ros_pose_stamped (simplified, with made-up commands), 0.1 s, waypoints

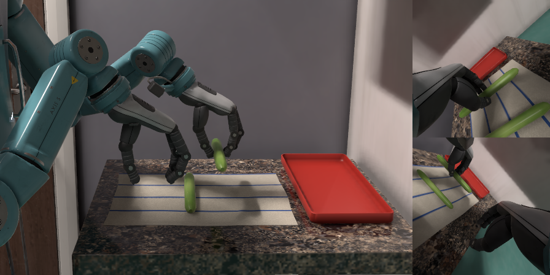R 382 -50 188, 2 1 -100, 99 17 2, 41, tips 15 19 124, 21 75 125, 4 74 125. L 500 152 168, 10 0 -99, -99 -4 -10, 16, tips 15 -29 124, 21 -61 125, 4 -61 125. Base. Camera 435 -1015 518, 3 96 -27, 100 -3 1
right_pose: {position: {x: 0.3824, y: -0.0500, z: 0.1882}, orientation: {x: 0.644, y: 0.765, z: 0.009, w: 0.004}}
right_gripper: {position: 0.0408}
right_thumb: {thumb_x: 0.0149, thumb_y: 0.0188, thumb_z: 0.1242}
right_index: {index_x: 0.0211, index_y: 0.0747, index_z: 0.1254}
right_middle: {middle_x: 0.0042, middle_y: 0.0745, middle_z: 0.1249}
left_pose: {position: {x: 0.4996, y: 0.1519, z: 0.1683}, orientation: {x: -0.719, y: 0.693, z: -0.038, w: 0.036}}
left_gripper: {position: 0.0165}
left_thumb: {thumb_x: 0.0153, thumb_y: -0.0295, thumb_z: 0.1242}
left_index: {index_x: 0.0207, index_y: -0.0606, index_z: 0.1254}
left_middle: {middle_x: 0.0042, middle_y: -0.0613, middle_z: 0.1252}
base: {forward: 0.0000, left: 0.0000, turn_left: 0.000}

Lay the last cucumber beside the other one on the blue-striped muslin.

right_pose: {position: {x: 0.3580, y: -0.0318, z: 0.1561}, orientation: {x: 0.646, y: 0.763, z: 0.008, w: 0.002}}
right_gripper: {position: 0.0410}
right_thumb: {thumb_x: 0.0147, thumb_y: 0.0191, thumb_z: 0.1239}
right_index: {index_x: 0.0210, index_y: 0.0750, index_z: 0.1250}
right_middle: {middle_x: 0.0042, middle_y: 0.0754, middle_z: 0.1252}
left_pose: {position: {x: 0.4108, y: 0.1554, z: 0.1463}, orientation: {x: -0.717, y: 0.697, z: -0.017, w: 0.017}}
left_gripper: {position: 0.0016}
left_thumb: {thumb_x: 0.0163, thumb_y: -0.0417, thumb_z: 0.1210}
left_index: {index_x: 0.0203, index_y: -0.0520, index_z: 0.1227}
left_middle: {middle_x: 0.0047, middle_y: -0.0570, middle_z: 0.1231}
base: {forward: 0.0004, left: -0.0001, turn_left: -0.001}
